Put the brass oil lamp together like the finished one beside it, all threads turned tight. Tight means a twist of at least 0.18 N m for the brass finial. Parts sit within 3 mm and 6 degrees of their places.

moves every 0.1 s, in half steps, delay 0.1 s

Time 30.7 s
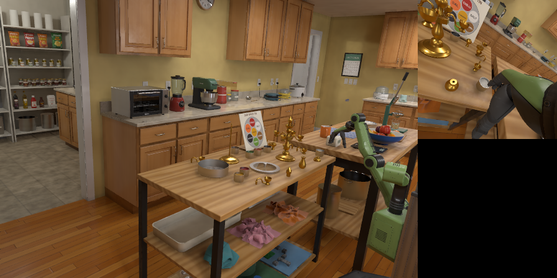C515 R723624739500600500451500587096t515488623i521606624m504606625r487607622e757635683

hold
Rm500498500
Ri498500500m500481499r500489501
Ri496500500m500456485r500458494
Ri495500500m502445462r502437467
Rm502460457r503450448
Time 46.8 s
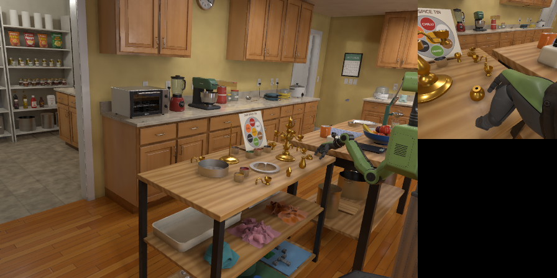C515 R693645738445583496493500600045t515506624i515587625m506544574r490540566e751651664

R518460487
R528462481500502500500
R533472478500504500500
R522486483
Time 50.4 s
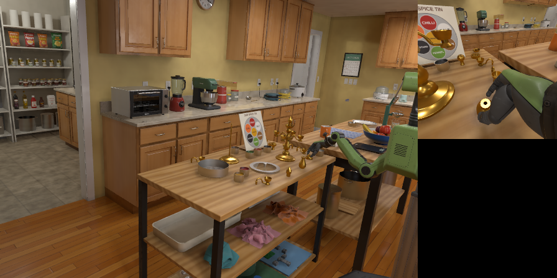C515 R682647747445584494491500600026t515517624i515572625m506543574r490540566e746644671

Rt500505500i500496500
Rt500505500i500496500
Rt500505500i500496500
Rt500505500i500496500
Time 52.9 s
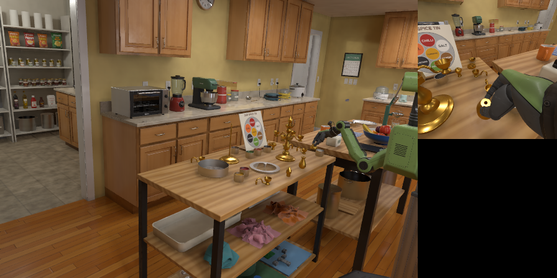C515 R690626748444583498497500600010t515529624i515562625m507545563r490543556e745638678

R567414509501520502500
R565414516502518499500
R563416530500518497500
R558418544502518496500
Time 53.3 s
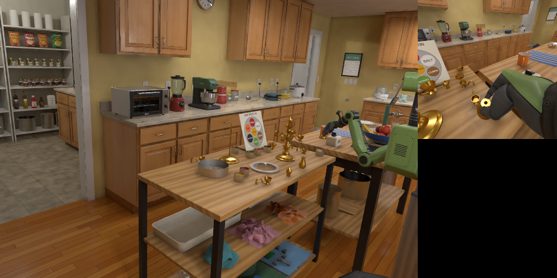C515 R703608751444582506510499599010t515529624i515562625m507545563r490543556e749632687

R553432563501518494500
R547448580500518493500
R547476590499518496500
R549500591499520498500
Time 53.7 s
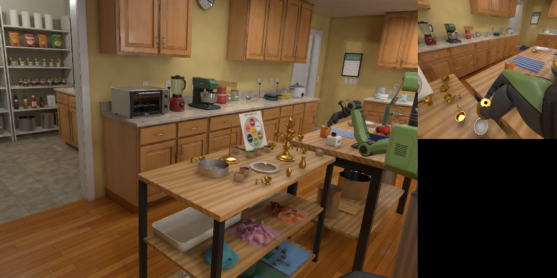C515 R714595765448584513523499597010t515529624i515562625m507545563r490543556e754619699

R549522578500520503500
R543530560501518504500
R528526534502512503500
hold
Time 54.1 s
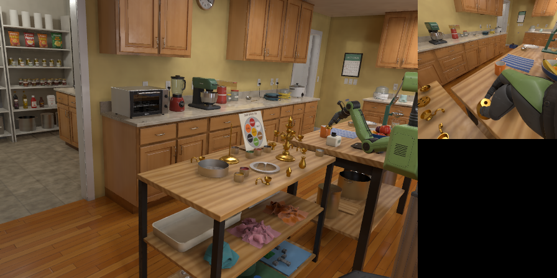C515 R722599781449584519535500594010t515529624i515562625m507545563r490543556e760614704

hold
R500498497500500500500
hold
R500492500e500492500
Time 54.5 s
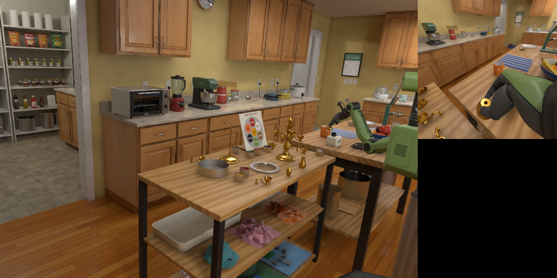C515 R723600781449584520536500593010t515529624i515562625m507545563r490543556e762615704

R500480500e500480500
R499464498e500466500
R500452497e498456501
R500444497e498450504
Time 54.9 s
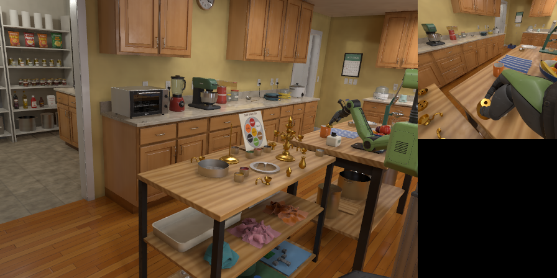C515 R723595781449584520536500593010t515529624i515562625m507545563r490543556e762612704

R500450500e500452503
R500454500e498454501
R500460500e500458500
R499458498e500458500
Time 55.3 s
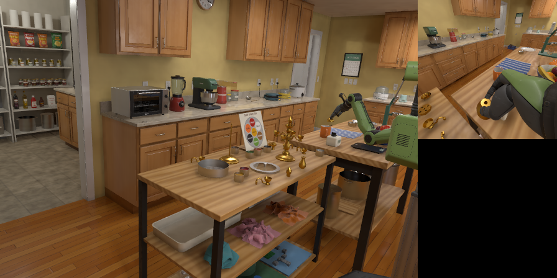C515 R723585781449584520536500593010t515529624i515562625m507545563r490543556e761602704

R500458500e500458500
R499458498e500458500
R500456500e500458500
R500458500e500458500
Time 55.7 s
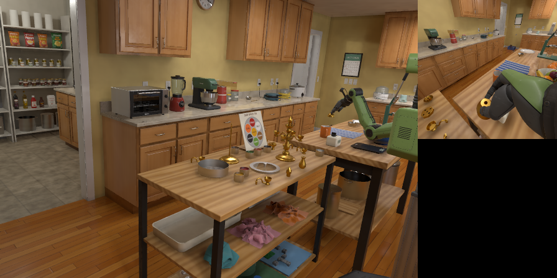C515 R723576781449584520536500593010t515529624i515562625m507545563r490543556e761593704

R502460499e500460500
R500460497e500460500
R499462498e502462499
R499470498e502466496
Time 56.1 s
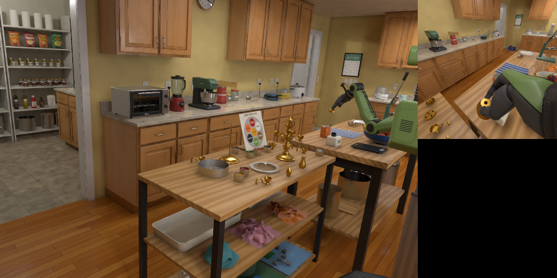C515 R723567781449584520536500593010t515529624i515562625m507545563r490543556e761583704

R500484500
R500494500
hold
hold
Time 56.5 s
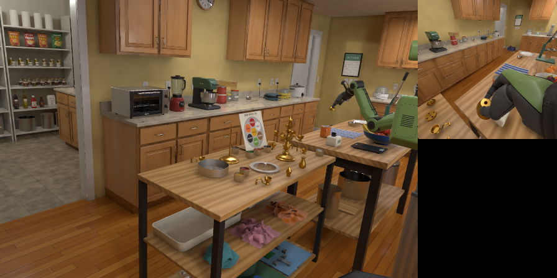C515 R723565781449584520536500593010t515529624i515562625m507545563r490543556e762581704

hold
hold
B501500503
B504500511
B508500523
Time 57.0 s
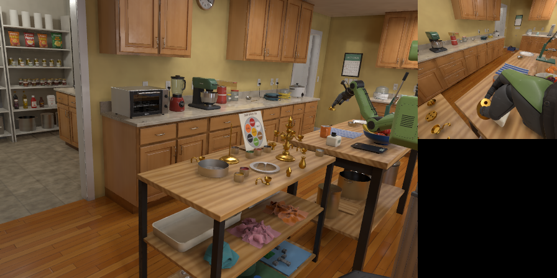C515 R722565781449584520536500593010t515529624i515562625m507545563r490543556e762580704

R496500501 B511500535
B514501545
R494500499 B517501554
B521501562
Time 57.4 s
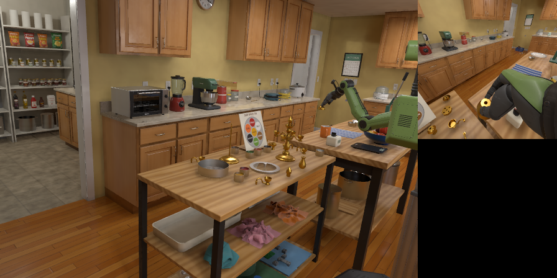C515 R700565781447584514526500597010t515529624i515562625m507545563r490543556e750580707

R497498500 B523501569
B525502575
B526502580
R498498497 B527502582
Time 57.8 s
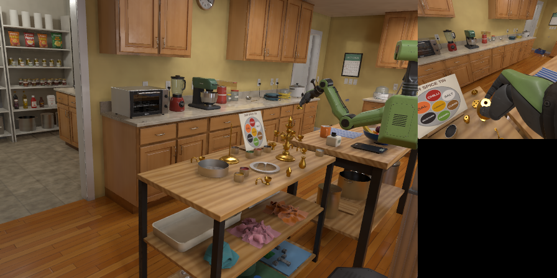C515 R658565773445584503506500600010t515529624i515562625m507545563r490543556e722580712

B527502583
B527502584
B527502583
B527502579
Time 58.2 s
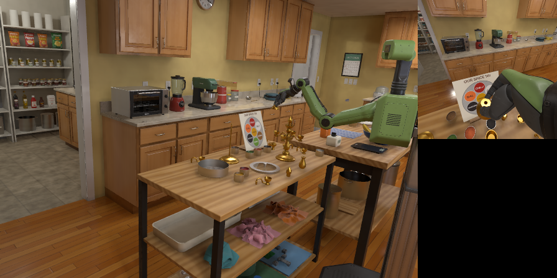C515 R611565754446584490482500598010t515529624i515562625m507545563r490543556e689580709

B525502575
B523502569
B520502562
B518501552
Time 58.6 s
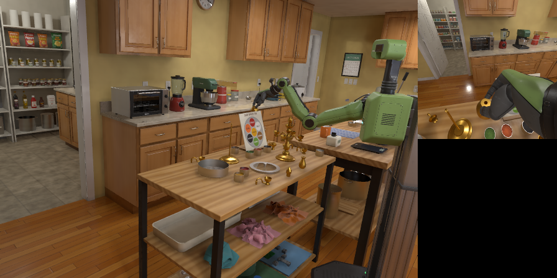C515 R574565728450584479461500592010t515529624i515562625m507545563r490543556e659580700

B514501543
R503498500 B511501534
R504498502 B507501524
B504501512
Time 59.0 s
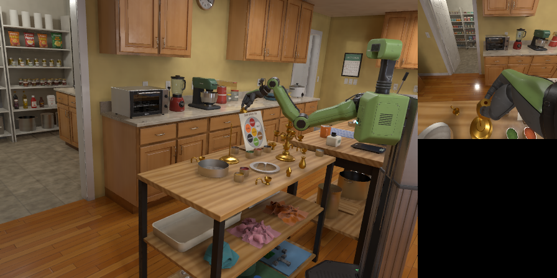C515 R557565710452584473451500587010t515529624i515562625m507545563r490543556e643580692

R504496502
hold
hold
hold
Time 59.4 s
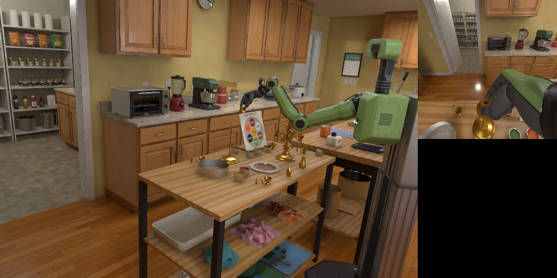C515 R556565709452584473450500587010t515529624i515562625m507545563r490543556e640580691

hold
hold
hold
R500502503 B500500500
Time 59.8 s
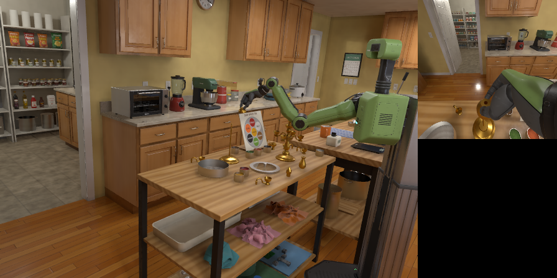C515 R556565709453584473450500587010t515529624i515562625m507545563r490543556e640580691

R491518514500502500500
R483540530502504499500
R480554540502506499500
R482556543502506499500
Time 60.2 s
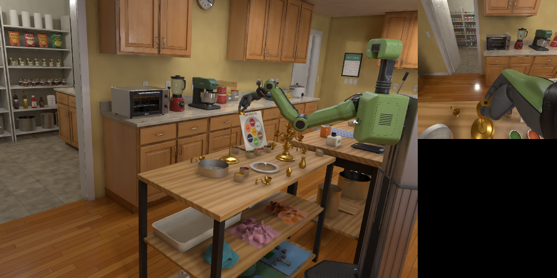C515 R553570713453584474452500587010t515529624i515562625m507545563r490543556e641581691

R484550539502506499500
R488540531
R496524518
Rt502514496
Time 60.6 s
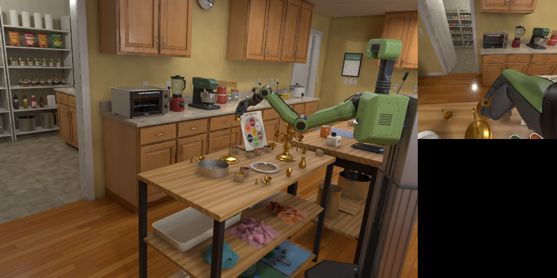C515 R550580720452585476454499589010t515529624i515562625m507545563r490543556e643583694

hold
R502496499500500500500
hold
R500498500
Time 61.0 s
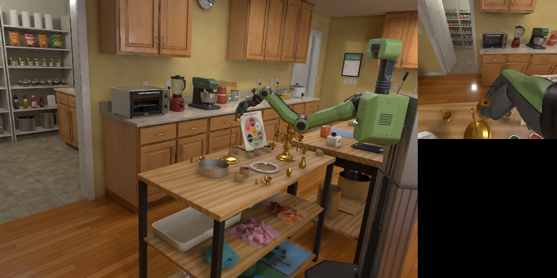C515 R550581720452585477455499589010t516529624i515562625m507545563r490543556e643584694

hold
hold
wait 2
R480500487500494500500
R462502479502488499500
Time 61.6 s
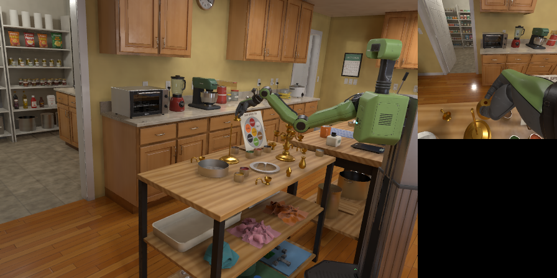C515 R550581721452585477455499589010t516529624i515562625m507545563r490543556e643584694

R456502475502488499500
R466502481503492500500
R479506488501494502500
R491512494
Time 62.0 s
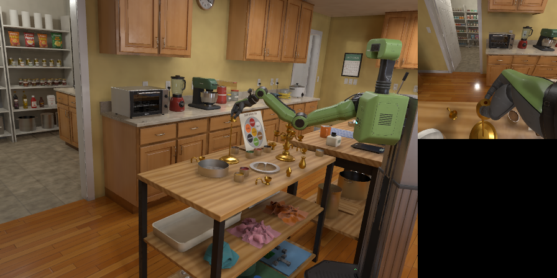C515 R543581716455585474448499586010t516529624i515562625m507545563r490543556e640579691

R496514498
R499514498
R499512498
R502512499
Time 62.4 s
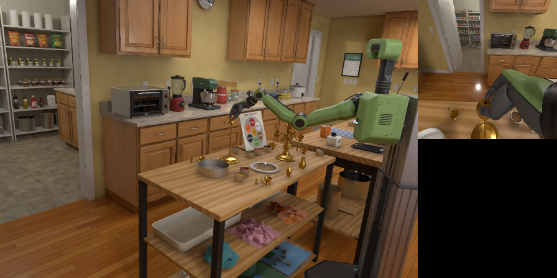C515 R541584716455585474447498585010t516529624i515562625m507545563r490543556e640579690

R502512499
R500510500
R500506500
hold
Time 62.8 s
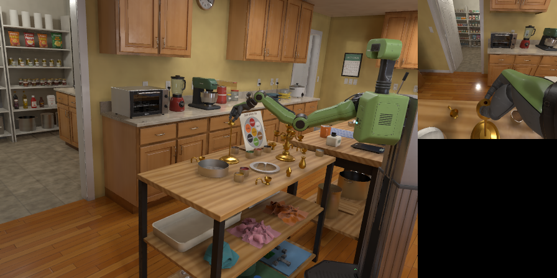C515 R541587716455585474447498585010t516529624i515562625m507545563r490543556e640581690

hold
hold
R500524500
R500552500
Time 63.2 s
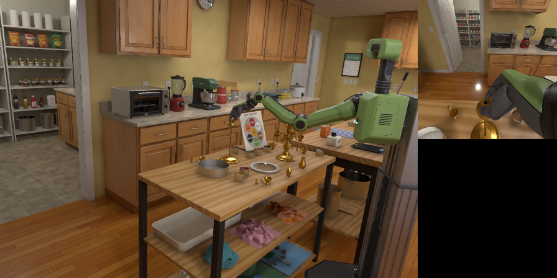C515 R541587716455585474447498585010t516529624i515562625m507545563r490543556e640581690

R502574499
R500578500
R500586500t499514496i502487496
R500584500
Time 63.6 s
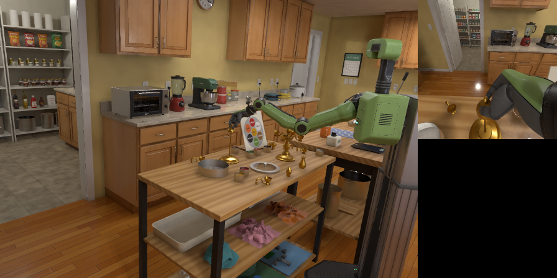C515 R541600716455585474447498585009t516529624i515562625m507545563r490543556e644587690

R500580500
R500582500500498500500
R500582500
R501580502
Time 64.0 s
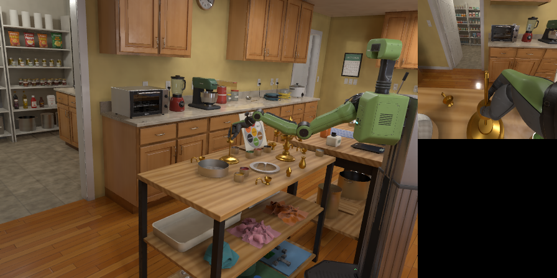C515 R541619715455585473447498584009t515529624i515562625m507545563r490543556e647594688

R501570502
R501560502
R501546502500498500500t502514496
R501536502
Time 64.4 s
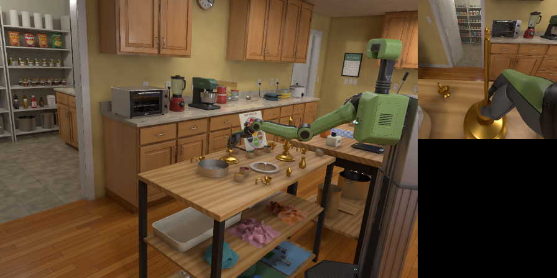C515 R541632715455585473446498584009t514529624i515562625m507545563r490543556e648595688

R500526500
R500520500
hold
R503508500
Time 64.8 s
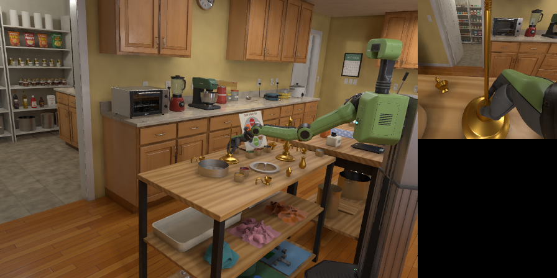C515 R541638715455585473446498584010t515529624i515562625m507545563r490543556e648595687

hold
hold
Rt501507498i501494498
Rt499500500i500500501
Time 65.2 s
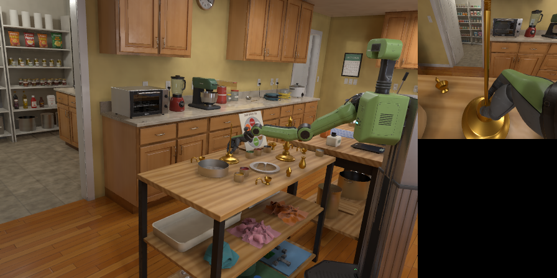C515 R541638715455585473446498584010t515529624i515562625m507545563r490543556e648595687

R500508500t500499500i500502500
Rt500498500i500503500
Rt500497500i500503499
Rt499492500i499509500m500500502r500499502
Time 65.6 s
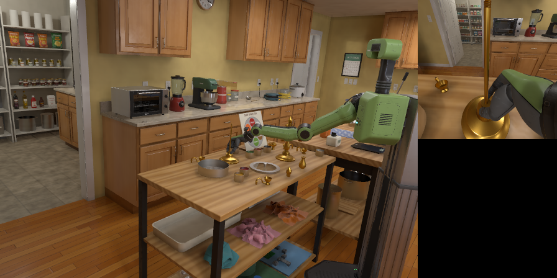C515 R541639715455585473446498584014t516526624i516565625m507545563r490543556e648595687

Rt499483500i500519500m500499506r500499505
Rt499477499i500523500m500500506r500499505
Rt500486500i500514500m500500506r500499506
Rt500495500i500505500m500500505r500499505
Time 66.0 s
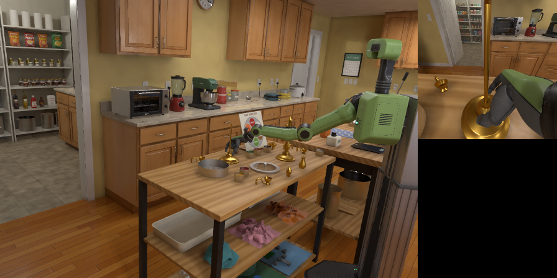C515 R541639715455585473446498584044t515507624i515586625m507544569r490542561e648595687

Rt500501500m500499504r500499504
Rt500502500
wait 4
R504492502
R510476507500502500500
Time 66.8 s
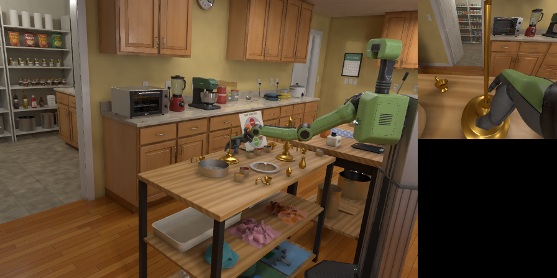C515 R541639715455585473446498584044t515506624i515588625m507543574r490541566e648595687

R525466516500506500500
R541464524500510500500
R540474523500510500500
R522486513
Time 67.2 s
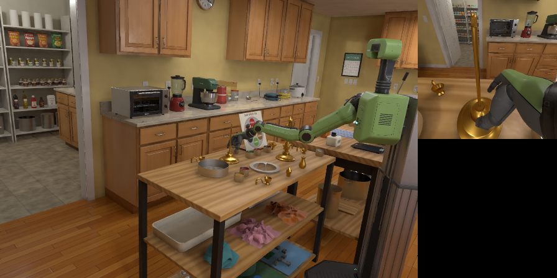C515 R546633719454585475449498586044t515506624i515588625m507543574r490541566e652599689

hold
hold
hold
hold
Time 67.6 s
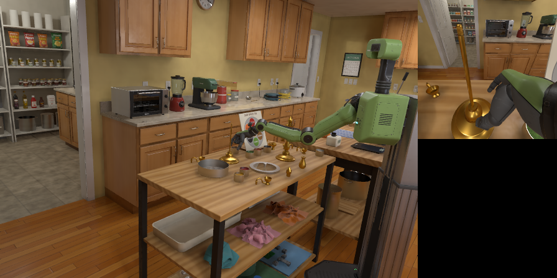C515 R549632720454585476451498587044t515506624i515588625m507543574r490541566e654601690

hold
hold
hold
Ri500501500m499500501
Rt500496500i502505500m499501512
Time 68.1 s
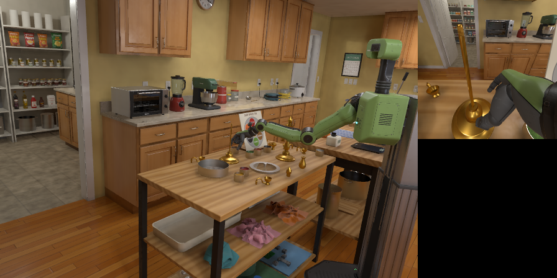C515 R549632720454585476451498587044t515506624i515588625m507543574r490541566e654601690

Rt500489500i505512500m498510532
Rt500484499i506512500m499538546
Rt500486499i506512499m501559537
Rm502544517
